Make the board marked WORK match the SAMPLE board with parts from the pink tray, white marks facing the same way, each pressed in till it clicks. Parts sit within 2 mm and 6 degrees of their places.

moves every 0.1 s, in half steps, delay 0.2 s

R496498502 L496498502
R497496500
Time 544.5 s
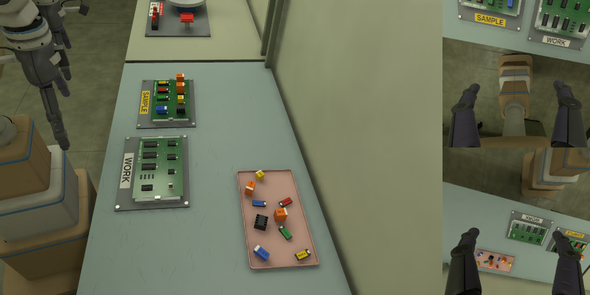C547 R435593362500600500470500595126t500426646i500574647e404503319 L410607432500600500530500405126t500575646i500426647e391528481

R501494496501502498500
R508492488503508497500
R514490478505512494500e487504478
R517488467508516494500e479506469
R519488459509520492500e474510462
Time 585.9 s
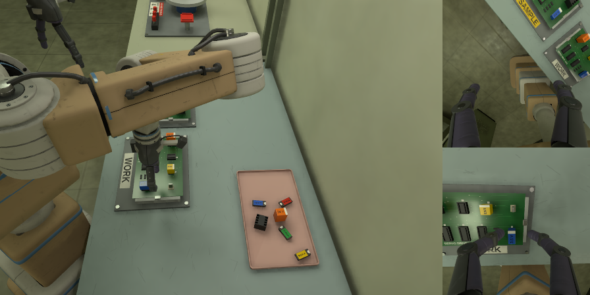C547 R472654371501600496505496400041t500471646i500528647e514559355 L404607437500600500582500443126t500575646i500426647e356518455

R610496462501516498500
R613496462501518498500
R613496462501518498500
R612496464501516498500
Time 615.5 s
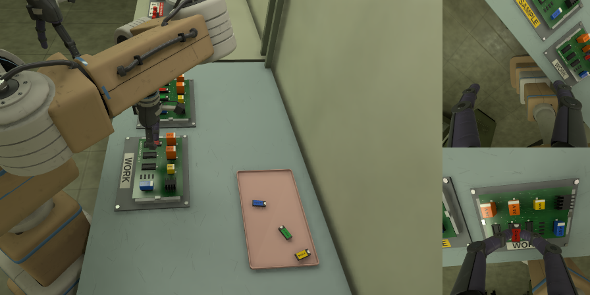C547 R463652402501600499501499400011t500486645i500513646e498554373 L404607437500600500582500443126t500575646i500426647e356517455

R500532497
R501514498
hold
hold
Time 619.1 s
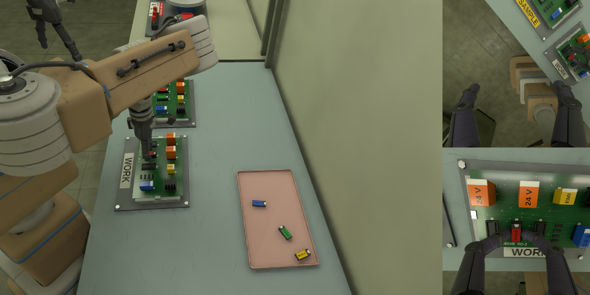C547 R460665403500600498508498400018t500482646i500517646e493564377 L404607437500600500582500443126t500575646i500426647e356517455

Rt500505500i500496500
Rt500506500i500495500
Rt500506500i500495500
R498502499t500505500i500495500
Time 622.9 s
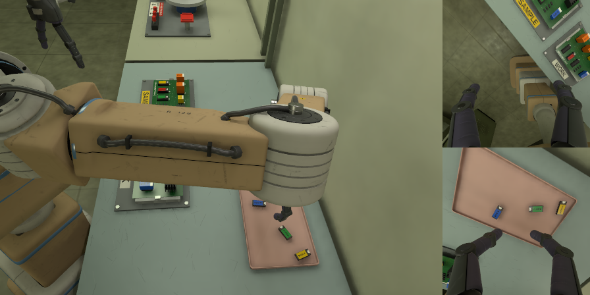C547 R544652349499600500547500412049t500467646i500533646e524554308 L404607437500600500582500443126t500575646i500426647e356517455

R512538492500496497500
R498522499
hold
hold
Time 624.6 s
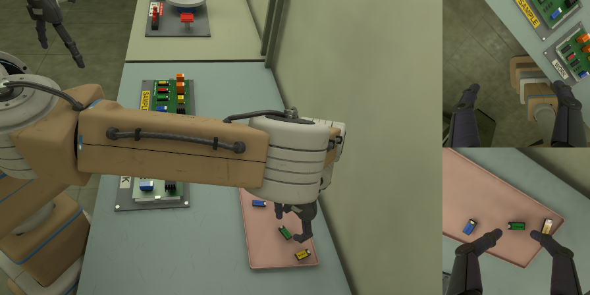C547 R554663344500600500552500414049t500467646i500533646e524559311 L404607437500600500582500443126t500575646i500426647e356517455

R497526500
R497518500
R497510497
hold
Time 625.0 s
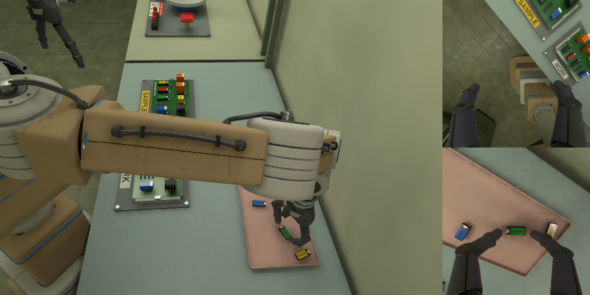C547 R554669344500600500552500414049t500467646i500533646e524563314 L404607437500600500582500443126t500575646i500426647e356517455

R497500500
hold
Rt500505500i500496500
hold
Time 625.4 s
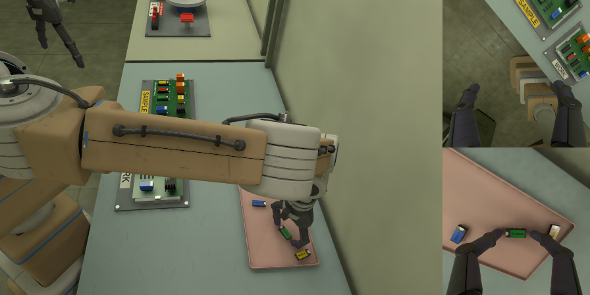C547 R554671343500600500552500414048t500467646i500532646e524564315 L404607437500600500582500443126t500575646i500426647e356517455

hold
Rt500505500i500496500
Rt500505500i500496500
Rt500505500
Rt500505500i500496500
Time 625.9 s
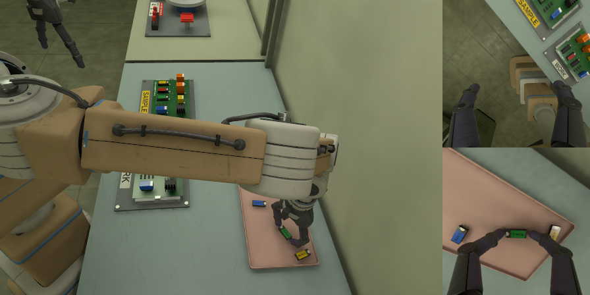C547 R554671344500600500552500414042t500471646i500530646e524564315 L404607437500600500582500443126t500575646i500426647e356517455

R495500496500500500500t500505500i500496501
Rt500505500
Rt500502500i500498500
Rt500505498i500493498
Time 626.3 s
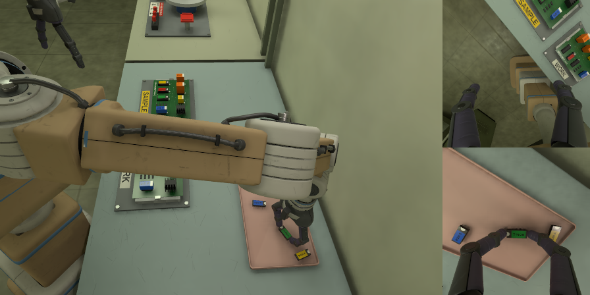C547 R554671344500600500552500414035t500475646i500527646e524564315 L404607437500600500582500443126t500575646i500426647e356517455

Rt500508497i500488497
Rt500509497i500488497
Rt500509497i500487497
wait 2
R496484499
R494462500500502500500
R484430507500516500500
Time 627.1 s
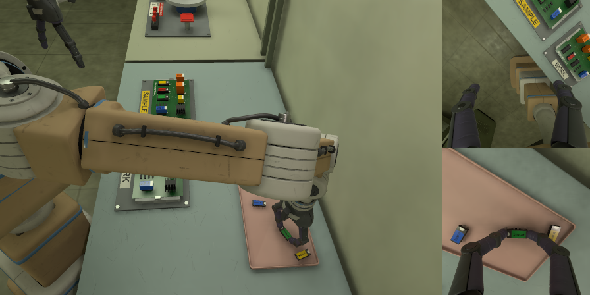C547 R554670343500600500552500414032t500477646i500526646e524564314 L404607437500600500582500443126t500575646i500426647e356517455

R464410514500534500500
R433418530500552500500
R403440546500564503500
R387464556500572503500
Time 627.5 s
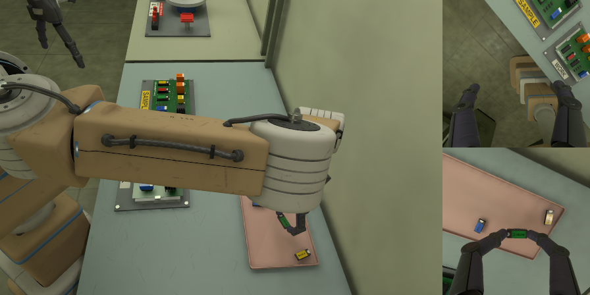C547 R550656346501600501536500407032t500477646i500526646e524557308 L404607437500600500582500443126t500575646i500426647e356517455

R383486558499572502500e506498539
R377496561499574502500e508498562
R377496561500574503500
R379496560500572503500
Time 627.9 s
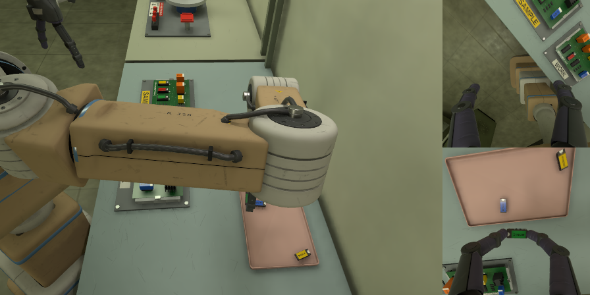C547 R526650358501600500485501401032t500477646i500526646e524555309 L404607437500600500582500443126t500575646i500426647e356517455

R377498559500574503500
R379498560500574503500
R382496560502572501500e472498617
R379496560502574501500e457492626
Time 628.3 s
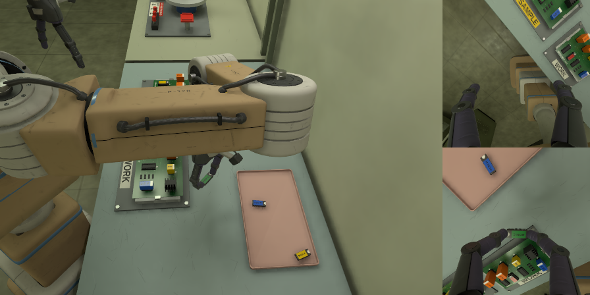C547 R501650371501600500436501423032t500477646i500526646e524557327 L404607437500600500582500443126t500575646i500426647e356517455

R382498560502572501500e441490626
R380506558500570503500e427496624
R390516553499562502500
R424536538502540501500
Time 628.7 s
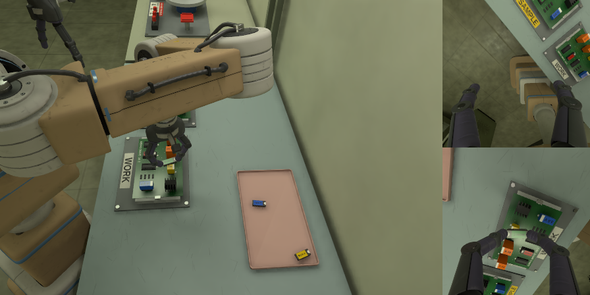C547 R475650385501600501406501467032t500477646i500526646e514556354 L404607437500600500582500443126t500575646i500426647e356517455

R459554518502518501500
R486550504
R498532499
R501514496
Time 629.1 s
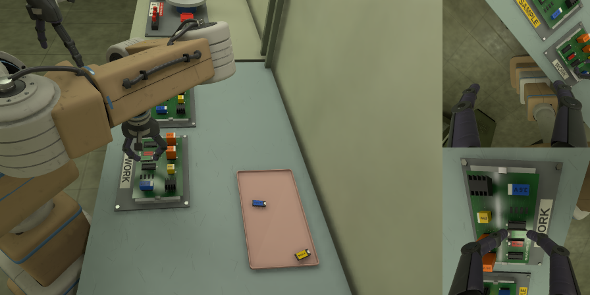C547 R461660392501600500400501492032t500477646i500526646e501563370 L404607437500600500582500443126t500575646i500426647e356517455

hold
R500498497
hold
hold
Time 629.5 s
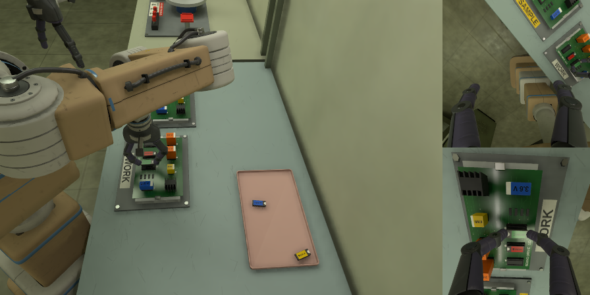C547 R461663392501600500400501491032t500477646i500526646e500566370 L404607437500600500582500443126t500575646i500426647e356517455

hold
R500498497
R501498496
hold
R500498497
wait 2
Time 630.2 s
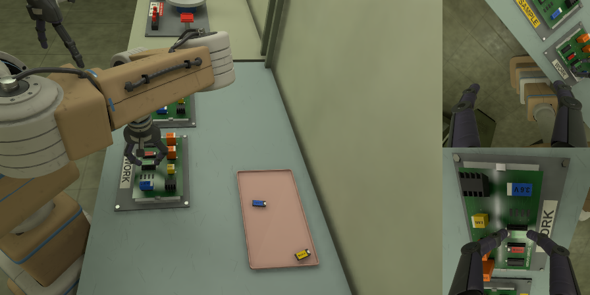C547 R461663392501600501400501491032t500477646i500526646e501566370 L404607437500600500582500443126t500575646i500426647e356517455

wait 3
R498502499499500502500
R498506499500500503500
R498508499500500503500
R498506499
R498504499
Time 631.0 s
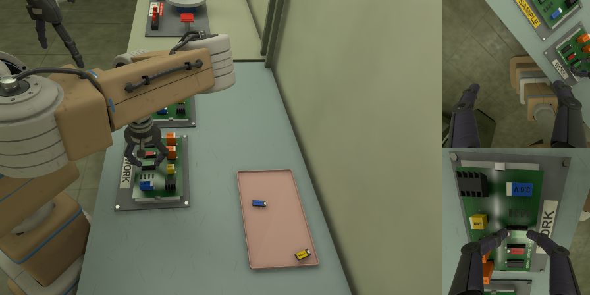C547 R461664392499600500400499491032t500477646i500526646e501567369 L404607437500600500582500443126t500575646i500426647e356517455

R498502499
hold
hold
hold
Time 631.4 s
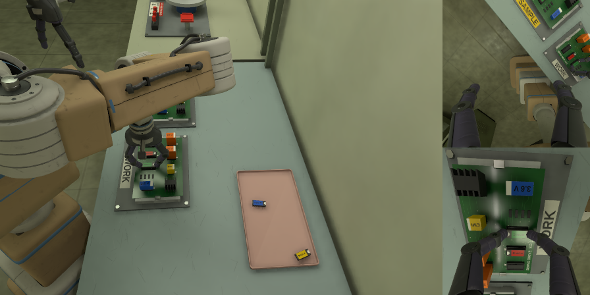C547 R461666392499600500400499491032t500477646i500526646e501568369 L404607437500600500582500443126t500575646i500426647e356517455

Rt500504499i500493498
Rt500501500i500499500
Rt500498500i500502500
Rt500496500i500504500
hold
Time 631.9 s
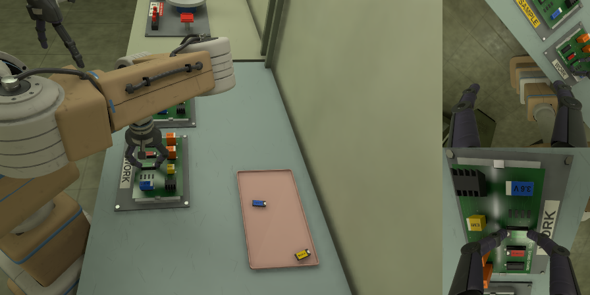C547 R461666392499600500400499491034t500476646i500527646e501568369 L404607437500600500582500443126t500575646i500426647e356517455

Rt500497500
Rt500497500i500500501
Ri500499500
R498494499i500499500
R496484499
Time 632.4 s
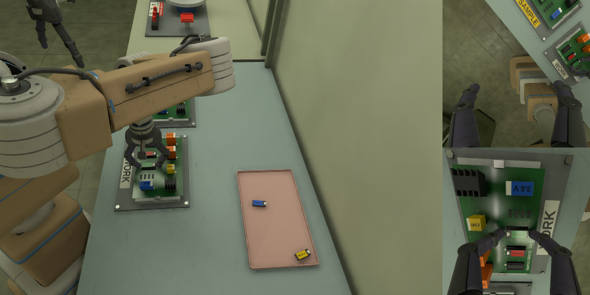C547 R461666392499600500400499491042t500471646i500530647e501568369 L404607437500600500582500443126t500575646i500426647e356517455

R496478499t500505500i500495500
R497482500
R498490499t500505500i500495500
Rt500505500i500495500
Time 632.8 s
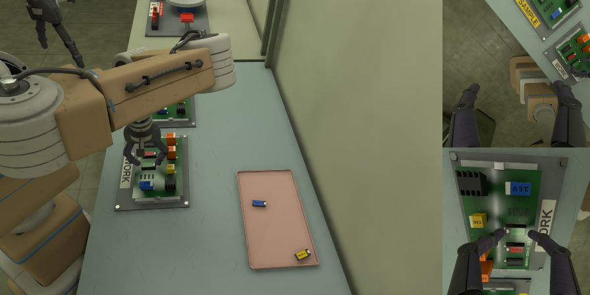C547 R461663392499600500400499491038t500473646i500527647e501567369 L404607437500600500582500443126t500575646i500426647e356517455

Rt500505500i500495500
Rt500505500i500495500
R498500499t500505500i500495500
Rt500505500i500495500
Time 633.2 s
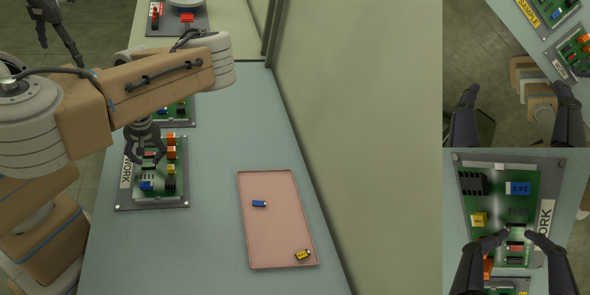C547 R461662392499600500400499491025t500479646i500521647e501566369 L404607437500600500582500443126t500575646i500426647e356517455

Rt500505500i500495500
Rt500505500i500495500
Rt500505500i500495500
R500500497t500505500i500495500
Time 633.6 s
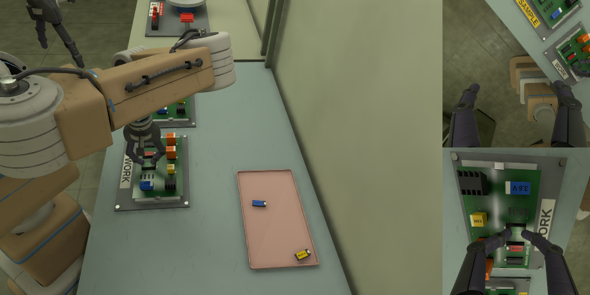C547 R461662392499600500400499491014t500485646i500516647e501566369 L404607437500600500582500443126t500575646i500426647e356517455

R500504497t500505500i500495500
R498508499t500505500i500495500
R498508499t500505500i500495500
R498508499i500495500
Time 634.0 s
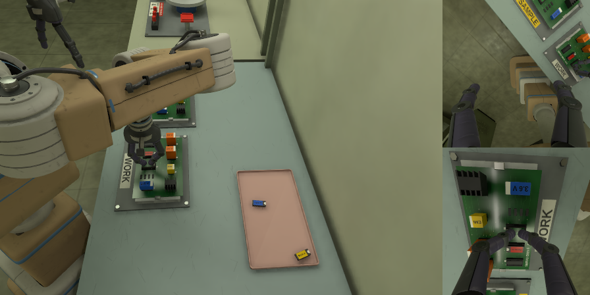C547 R461663392499600500400499491002t500491646i500510647e501567369 L404607437500600500582500443126t500575646i500426647e356517455

R498510499t500503499i500495498
Rt500508496i500487494
Rt500513494i500481491
Rt500513494i500481491
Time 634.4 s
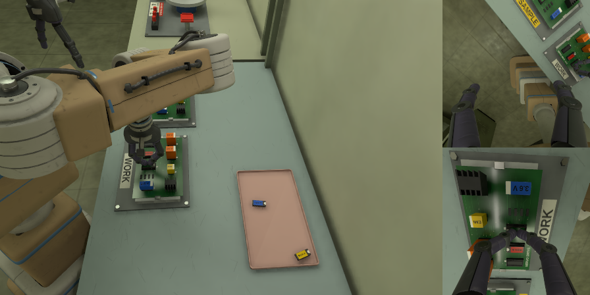C547 R461663392499600500400499491000t500493646i500507646e501567369 L404607437500600500582500443126t500575646i500426647e356517455

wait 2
R494502498t500510495i500485492
R494492498t500503498i500494496
R494478498t500494500i500505500
R501464496t500501501i500498501e506468500
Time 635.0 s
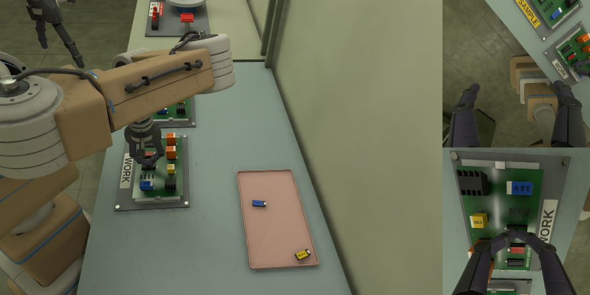C547 R461664392500600500400500491000t500494645i500505646e501567369 L404607437500600500582500443126t500575646i500426647e356517455

R516446487500502500500t500504499i500493498e520456486
R538436474500508500500t500514494i500481491e538450464
R569454456500520500500t500516492i500477487
R594476441500532500500t500509496i500487494
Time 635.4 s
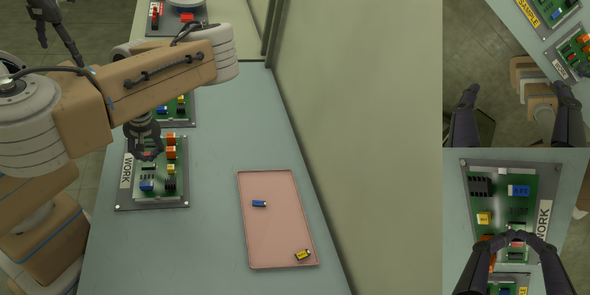C547 R462656391499600500400499492000t500493646i500506646e503561368 L404607437500600500582500443126t500575646i500426647e356517455

R606490433497538500500t500501500i500497499
R608496431497538500500t500500499i500498499
R606496433500538500500
R605496434500540497500
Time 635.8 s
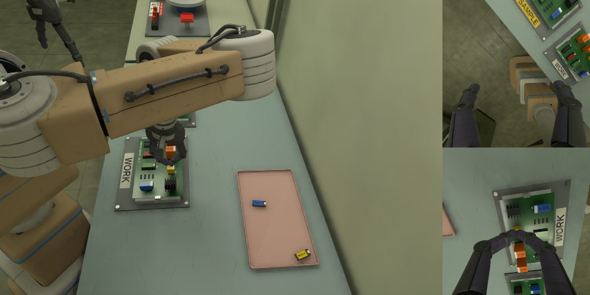C547 R481650380499600500401499513000t500494645i500506646e517556349 L404607437500600500582500443126t500575646i500426647e356517455

R604498433498540499500e515492392
R604498433498538499500
R605498434500538497500
R605498434500540497500
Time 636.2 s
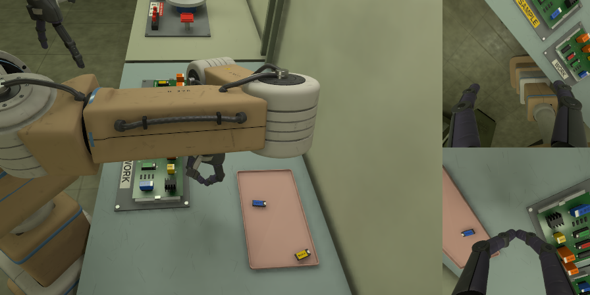C547 R504650365499600500409499542000t500492645i500506646e524555322 L404607437500600500582500443126t500575646i500426647e356517455

R605496434500540497500
R604496436498538499500
R605496434498538499500
R605498434500540497500
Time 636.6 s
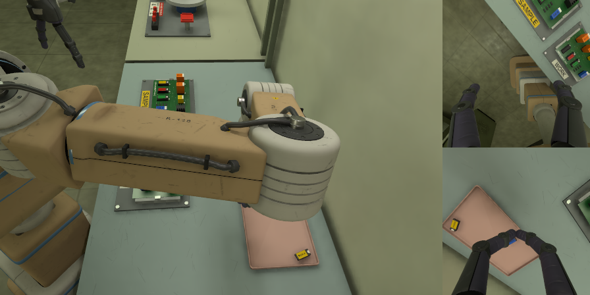C547 R528650351499600501425499566000t500492645i500506646e523556303 L404607437500600500582500443126t500575646i500426647e356517455

R600510438500538497500
R594522441498536499500
R573538454498528496500e509514536
R547550472498518496500
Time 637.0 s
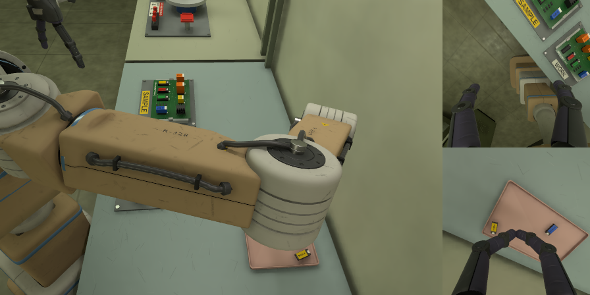C547 R551651337499600501448499585000t500492645i500506646e522557299 L404607437500600500582500443126t500575646i500426647e356517455

R520542488500508497500
R503528497500504497500
R497514500
hold
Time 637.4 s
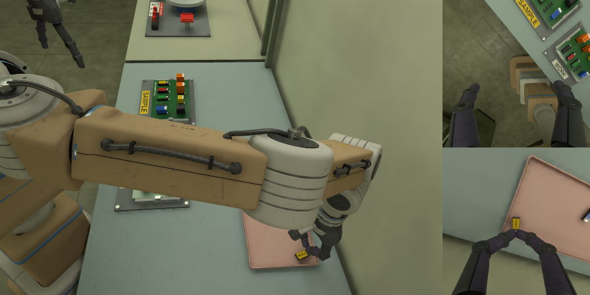C547 R563661329499600500461499592000t500492645i500506646e523561305 L404607437500600500582500443126t500575646i500426647e356517455

hold
hold
Ri500497499
hold
R494496500
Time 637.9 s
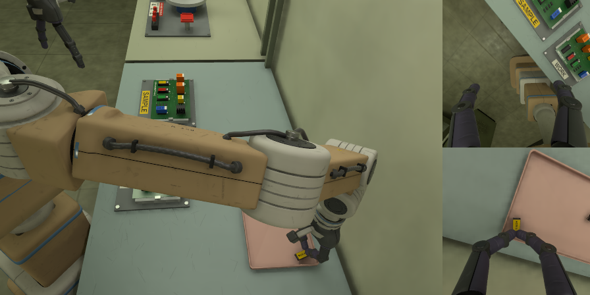C547 R563663329500600500462500592000t500492645i500506646e523562306 L404607437500600500582500443126t500575646i500426647e356517455

R493494502t500503500
hold
Rt500503499
hold
hold
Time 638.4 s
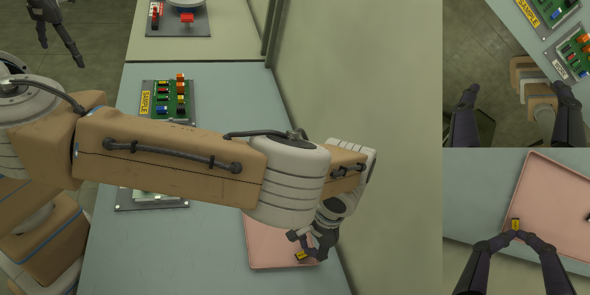C547 R563663330500600500462500592000t500493645i500506646e523562306 L404607437500600500582500443126t500575646i500426647e356517455

Rt500502499
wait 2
R497506497
R497516497
R498518499
R497516500500498500500
R496512499
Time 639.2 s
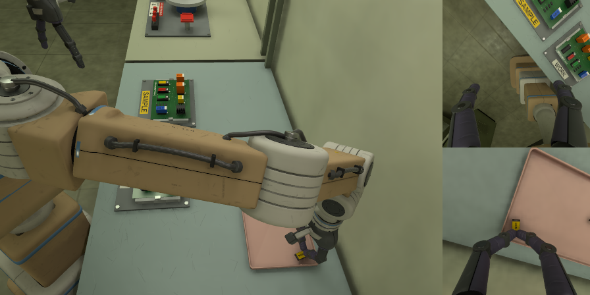C547 R563666330500600500462500592000t500493645i500506646e523563307 L404607437500600500582500443126t500575646i500426647e356517455

R496506499
R496502499
Rt500505498i500492497
R495502503t500508497i500488495
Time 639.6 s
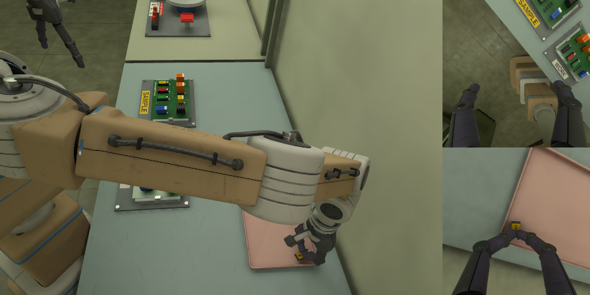C547 R563668330500600500461500592000t500493645i500506646e523565308 L404607437500600500582500443126t500575646i500426647e356517455

R492502509
R491502514t500509497
R490502515i500489495
R490502515
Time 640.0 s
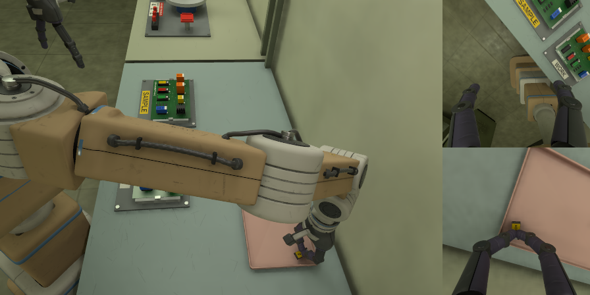C547 R563668331500600500461500592000t500493645i500505646e523565309 L404607437500600500582500443126t500575646i500426647e356517455

R490502512
R492500509
R493496505t500508497
R495492503t500502498i500495497
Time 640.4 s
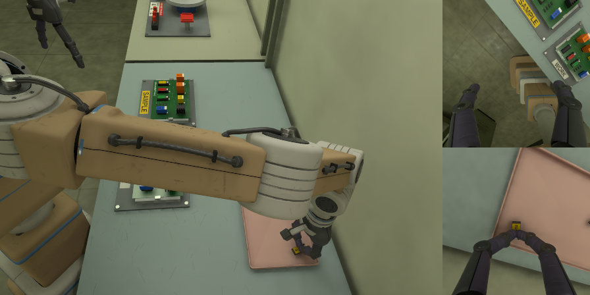C547 R562668333500600500461501592000t500494645i500505646e523565310 L404607437500600500582500443126t500575646i500426647e356517455

R494486500t500492500i500507500
R496480499t500485500i500515500
R497478497t500486501i500516501
R496482499
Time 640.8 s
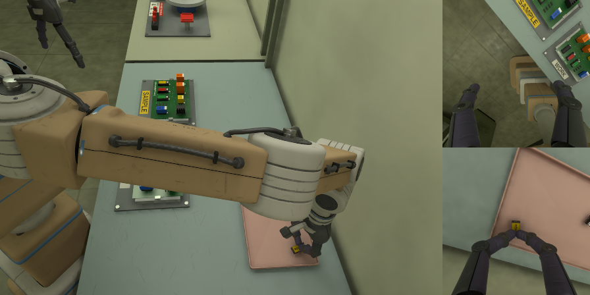C547 R561667334500600500461500592002t500489645i500508646e523564309 L404607437500600500582500443126t500575646i500426647e356517455

R497486500
R497490500
hold
hold
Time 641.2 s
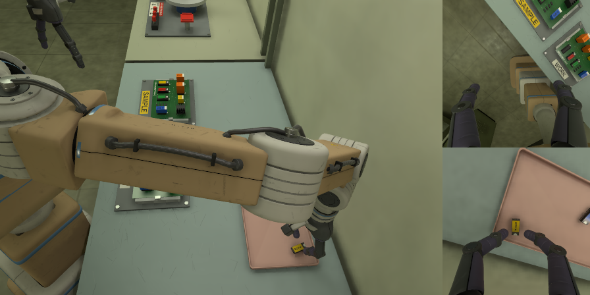C547 R561664334500600500461500592027t500478646i500522647e523563308 L404607437500600500582500443126t500575646i500426647e356517455

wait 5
R497508497500502500500
R497520497
R496524499
R497520500
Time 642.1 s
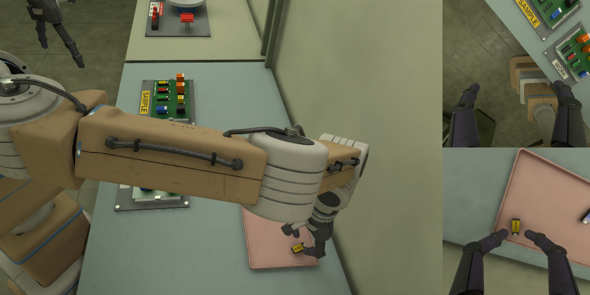C547 R561665334500600500461500592028t500478646i500522647e523563308 L404607437500600500582500443126t500575646i500426647e356517455

R497514497
R497508500
R496504499
hold
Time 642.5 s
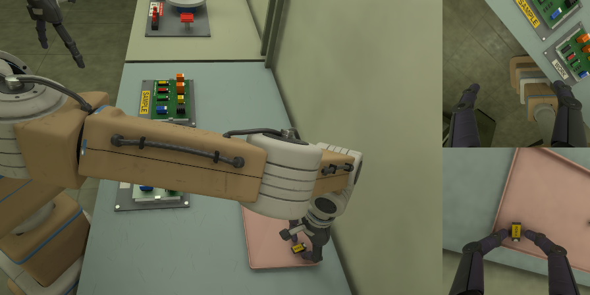C547 R561670333500600500462500592028t500478646i500522647e523566310 L404607437500600500582500443126t500575646i500426647e356517455

hold
Rt500505500i500495500
hold
Rt500505500
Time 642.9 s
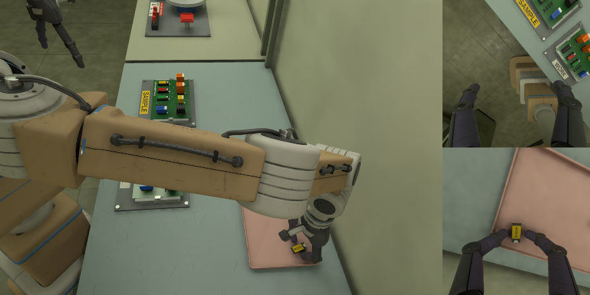C547 R561670333500600500462500592028t500478646i500522646e523567311 L404607437500600500582500443126t500575646i500426647e356517455

Rt500505500i500495500
Rt500505500i500495500
Rt500505500
Rt500505500i500495500
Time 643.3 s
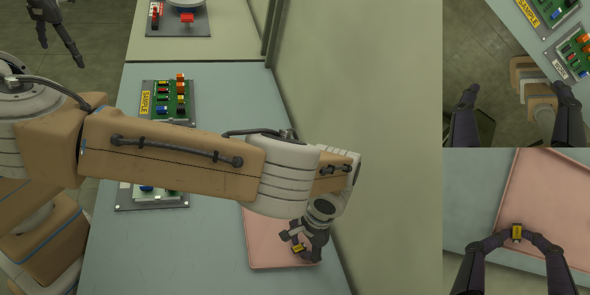C547 R561670333500600500462500592017t500482646i500516646e523567311 L404607437500600500582500443126t500575646i500426647e356517455

Rt500502499i500498499
Rt500505498i500493497
Rt500508496i500489495
Rt500509497i500488495
hold
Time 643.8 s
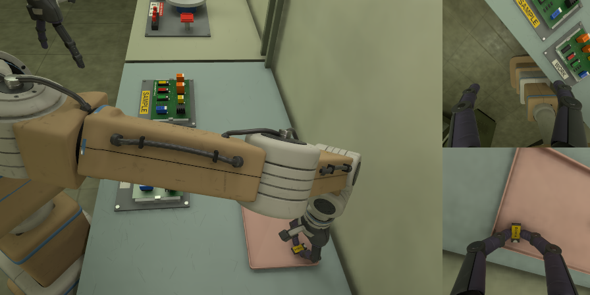C547 R561671333500600499462500592012t500484646i500513646e523567311 L404607437500600500582500443126t500575646i500426647e356517455

hold
R496484502
R495464503
R484434507500502500500
R469412518500504500500
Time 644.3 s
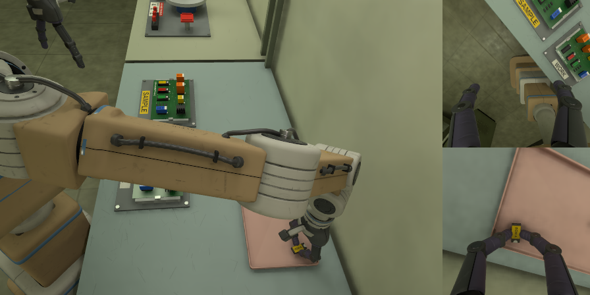C547 R561670334500600500462500592011t500485646i500513646e523566310 L404607437500600500582500443126t500575646i500426647e356517455

R442418540500506500500
R417436561500508500500
R403462575499508502500
R399484579500508503500e509494539
